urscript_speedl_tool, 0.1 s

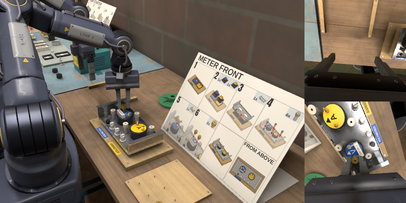R -102 503 878, 0 100 1, -99 0 -13, 18. L -257 444 1033, 0 100 0, 53 0 -85, 110. Base. Camera 595, 0 49 87, 100 0 0

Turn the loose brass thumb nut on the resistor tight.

speedl(in_tool([0.000, 0.000, 0.000, -0.02, 0.00, -1.70]), a=5) # right
rq_move(184) # right
speedl(in_tool([0.000, 0.000, 0.000, 0.00, 0.00, 0.00]), a=5) # left
rq_move(0) # left
set_base([0.000, 0.000, 0.00])
